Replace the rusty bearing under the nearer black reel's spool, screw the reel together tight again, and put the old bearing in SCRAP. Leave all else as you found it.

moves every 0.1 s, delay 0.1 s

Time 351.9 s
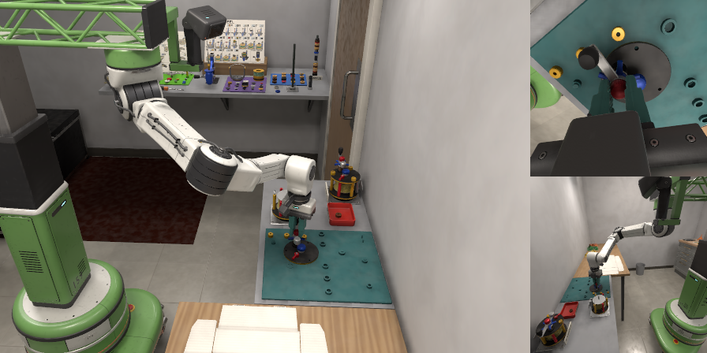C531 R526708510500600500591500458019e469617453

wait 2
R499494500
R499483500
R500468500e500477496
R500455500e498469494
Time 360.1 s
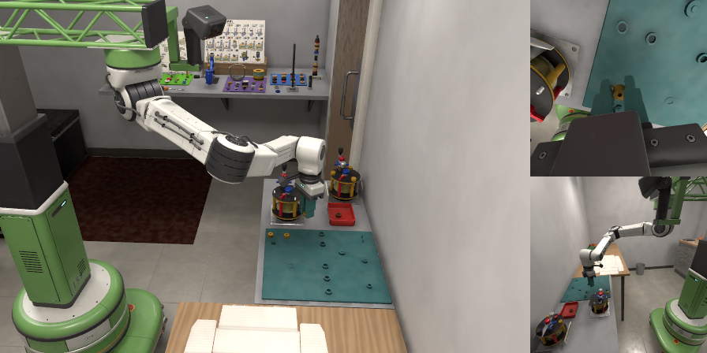C531 R535697524501600500547500412017e479615462

R504486547e523497528
R504497551e524503533
R503501553e524506537
R502502553e522505538
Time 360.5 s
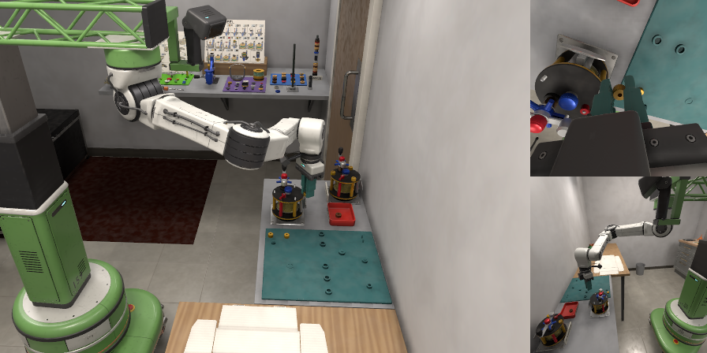C531 R536691544500600500547500412017e488612473

R499501553e520505539
R490503546e514505531
R476508532
R474509518
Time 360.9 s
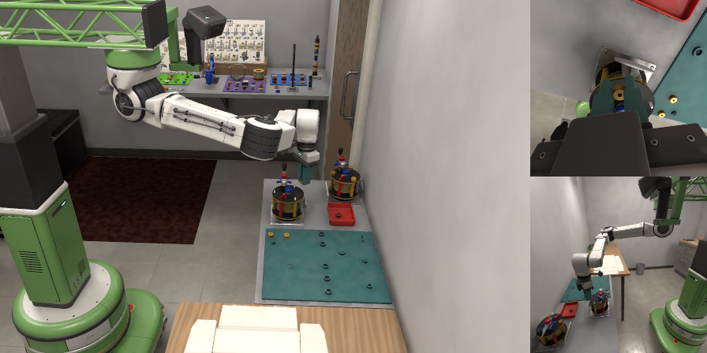C531 R534693564500600499547499412017e497614488

R485505507
hold
hold
hold
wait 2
